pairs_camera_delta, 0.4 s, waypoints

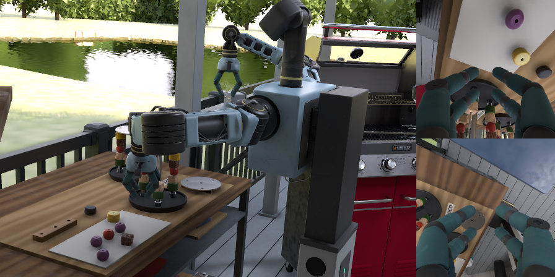R 73 -177 2007, -6 97 23, 100 6 -1, 27, tips 19 -22 131, 19 22 131, -19 22 131, -19 -22 131. L -192 150 1516, -7 86 51, -100 -7 -1, 18, tips 18 17 131, 19 -17 131, -19 -17 131, -19 17 131. Base. Camera 639, 6 -97 -24

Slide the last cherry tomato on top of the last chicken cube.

R: position x=+0 y=+0 z=+0 rotation rx=+0.1 ry=+0.0 rz=+0.0 grip=+1 thumb thumb_x=+0 thumb_y=+0 thumb_z=+0 index index_x=+0 index_y=+0 index_z=+0 middle middle_x=+0 middle_y=+0 middle_z=+0 ring ring_x=+0 ring_y=+0 ring_z=+0 | L: position x=-75 y=+57 z=-106 rotation rx=-5.6 ry=+23.8 rz=+6.0 grip=+1 thumb thumb_x=+0 thumb_y=+0 thumb_z=+0 index index_x=+0 index_y=+0 index_z=+0 middle middle_x=+0 middle_y=+0 middle_z=+0 ring ring_x=+0 ring_y=+0 ring_z=+0 | base forward=+0 left=+0 turn_left=+0.0
